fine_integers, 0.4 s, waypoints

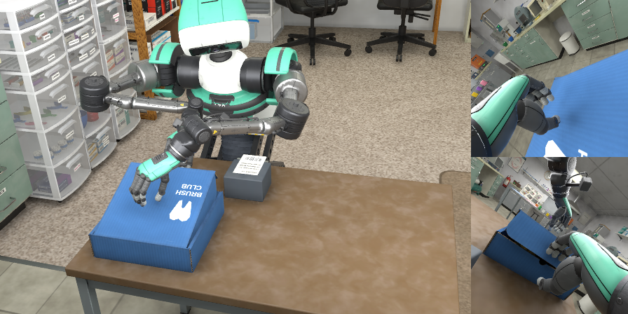R 522 -1 104, 58 4 -82, 82 5 58, 51, tips 15 14 125, 21 79 125, 4 80 125, -13 79 121, -28 81 110. L 743 -9 145, 13 -16 -98, -61 77 -21, 30, tips 15 -24 124, 21 -69 125, 4 -69 125, -12 -70 121, -28 -72 109. Base. Camera 1814 587 926, -83 -27 -49, -29 96 -5
52236,-85,10402,18213,19362,6242,5083,1504,1404,12457,2085,7926,12523,434,8048,12545,-1264,7926,12119,-2776,8146,10952,74281,-900,14487,-10023,28864,-2985,3015,1534,-2417,12442,2075,-6946,12542,370,-6918,12542,-1214,-6972,12112,-2765,-7199,10939,0,0,0

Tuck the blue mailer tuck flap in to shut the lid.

52258,-71,10646,18219,19374,6239,5125,1516,1386,12457,2082,7966,12522,339,8053,12554,-1262,7942,12122,-2771,8163,10949,76711,-299,14477,-13875,26821,-2936,3066,1517,-2415,12437,2099,-6999,12523,372,-6925,12541,-1212,-6976,12109,-2774,-7220,10941,2,-12,0
